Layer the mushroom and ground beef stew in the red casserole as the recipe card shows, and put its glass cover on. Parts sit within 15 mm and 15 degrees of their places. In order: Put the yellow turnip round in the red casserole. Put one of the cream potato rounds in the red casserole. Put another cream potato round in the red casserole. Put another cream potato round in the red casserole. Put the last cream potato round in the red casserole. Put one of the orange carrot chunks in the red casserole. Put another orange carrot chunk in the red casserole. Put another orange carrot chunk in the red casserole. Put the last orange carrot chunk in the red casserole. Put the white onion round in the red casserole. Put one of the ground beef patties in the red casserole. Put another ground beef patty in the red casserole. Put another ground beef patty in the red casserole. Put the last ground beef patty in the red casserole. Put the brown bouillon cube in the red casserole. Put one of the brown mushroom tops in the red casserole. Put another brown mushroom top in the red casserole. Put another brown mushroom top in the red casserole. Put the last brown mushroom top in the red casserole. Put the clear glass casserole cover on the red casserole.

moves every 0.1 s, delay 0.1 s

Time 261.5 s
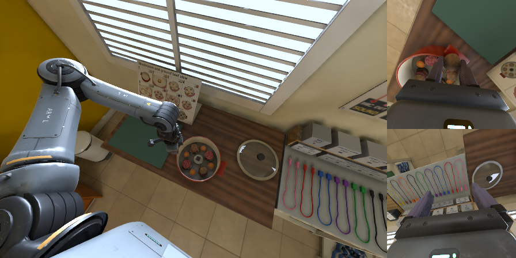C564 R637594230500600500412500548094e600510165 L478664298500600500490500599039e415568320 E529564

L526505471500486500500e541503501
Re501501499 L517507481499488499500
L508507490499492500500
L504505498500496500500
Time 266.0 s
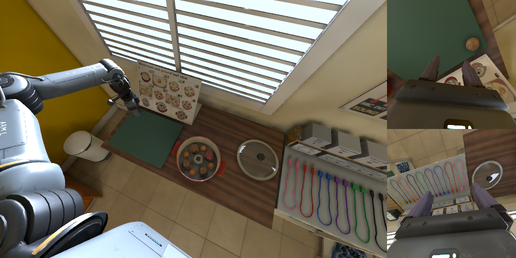C564 R637594230500600500412500548094e600510165 L411669364500600500466500594055e381567306 E529564

L478523522
L488520513
L495515505
L499508501
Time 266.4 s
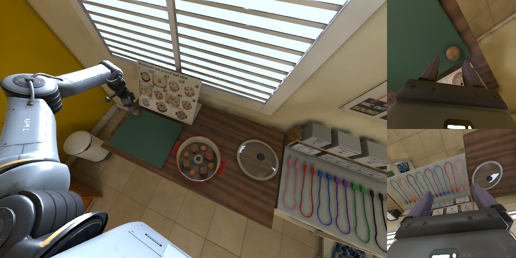C564 R637594230500600500412500548094e600510165 L401678374500600500466500594055e389572311 E529564

hold
hold
hold
L500506501
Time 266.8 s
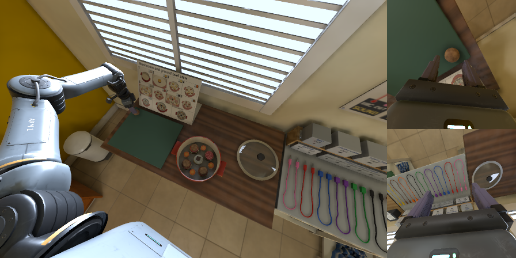C564 R637594230500600500412500548094e600510165 L400680375500600500466500594055e390573311 E529564

L501514502
L501520500
L500522500
L499517500
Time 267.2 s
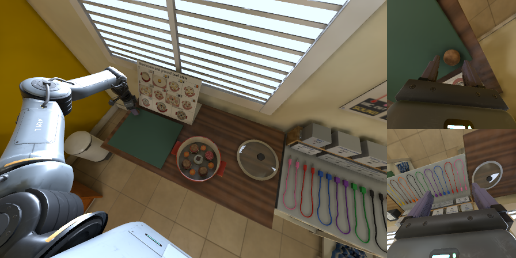C564 R637594230500600500412500548094e600510165 L400687375500600500466500594055e392577312 E529564

L501510500500500500480
L500505500
L499503500
hold
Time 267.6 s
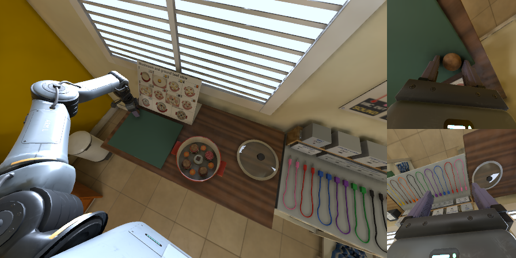C564 R637594230500600500412500548094e600510165 L400691375500600500466500594055e394580313 E529564

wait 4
L500500500500500500495
hold
hold
L500491500
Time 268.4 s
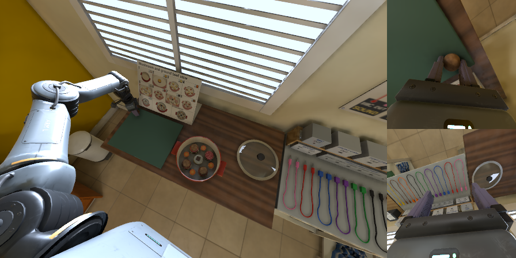C564 R637594230500600500412500548094e600510165 L400691375500600500466500594039e394580313 E529564

L501481499
L507471496
L516465490
L527466484
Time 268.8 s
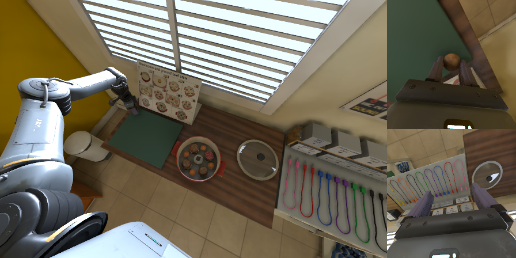C564 R637594230500600500412500548094e600510165 L402684374500600500466500594039e390575311 E529564

L536473477
L542480473
L544485472
L545489472
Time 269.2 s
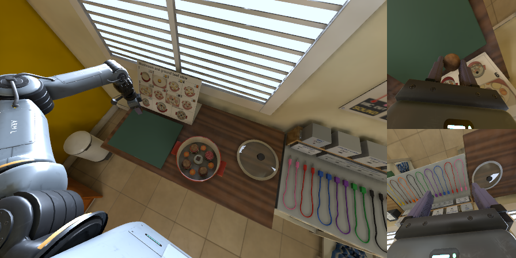C564 R637594230500600500412500548094e600510165 L417671365500600501466499594039e384569307 E529564

L545491472e506495504
L545492472e510495507
L545494471e514498508
L546496471e517497511
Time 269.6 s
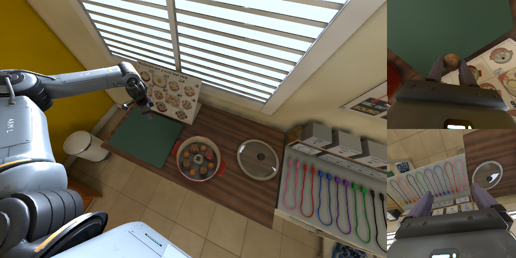C564 R637593230500600500412500548094e600510165 L437666352500600500466499594038e386567309 E529564

L546497471
L546497472
L545498471
L546498471
